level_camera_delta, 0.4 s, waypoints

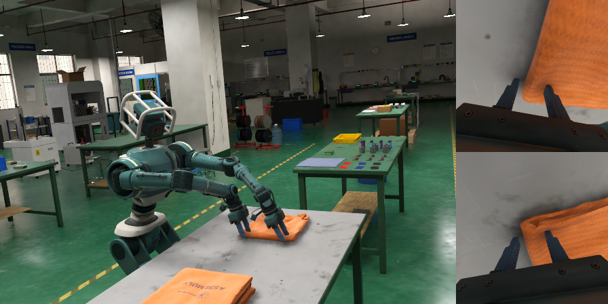R 21 687 1841, 28 96 0, 44 -12 89, 47. L 187 686 1756, 40 92 -4, 41 -14 90, 47. Base. Camera 1512, -1 16 99, 100 9 0

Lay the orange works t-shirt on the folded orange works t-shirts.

R501506500 L503506500 B500500500
